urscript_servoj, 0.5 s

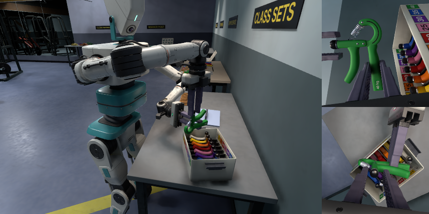R joints 104 24 -94 93 -77 91 93, 460 -77 278, 0 1 -100, 41 91 0, 34. L joints 53 28 -108 116 -50 -74 20, 474 -27 193, 90 -43 0, -4 -9 -99, 21. Torso joints 388. Base. Camera 616 -768 606, -38 83 -40, 91 41 -1
servoj([1.8220, 0.4224, -1.6340, 1.6222, -1.3370, 1.5951, 1.6230]) # right
rq_move(187) # right
servoj([0.9320, 0.4881, -1.8906, 2.0227, -0.8702, -1.2983, 0.3479]) # left
rq_move(213) # left
set_torso([0.388])
set_base([0.000, 0.000, 0.0000])

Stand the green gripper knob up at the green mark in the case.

servoj([1.8030, 0.4257, -1.6451, 1.6299, -1.3562, 1.5758, 1.6255]) # right
rq_move(254) # right
servoj([0.9308, 0.4900, -1.8921, 2.0190, -0.8825, -1.2980, 0.3542]) # left
rq_move(255) # left
